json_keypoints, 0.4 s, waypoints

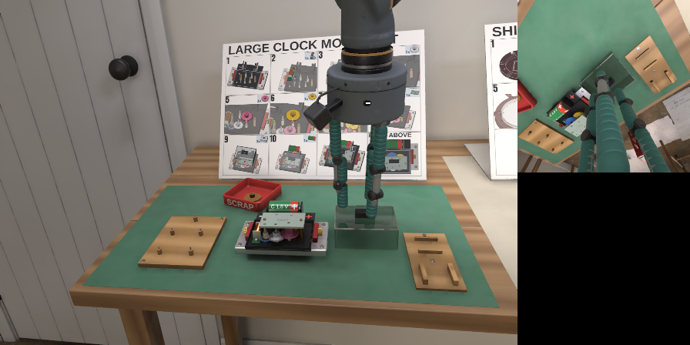R 332 -367 866, 2 -7 -100, -100 0 -2, 39. Base. Camera 354 198 1168, 21 -89 -41, -98 -19 -9
{"arm": {"points": [329.9, -358.4, 986.2, 362.0, -366.5, 867.1, 302.7, -366.7, 865.9]}, "base": [0.0, 0.0, 0.000]}

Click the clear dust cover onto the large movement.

{"arm": {"points": [333.0, -364.0, 971.2, 358.4, -364.8, 851.3, 308.5, -364.9, 851.1]}, "base": [0.8, 0.0, 0.000]}
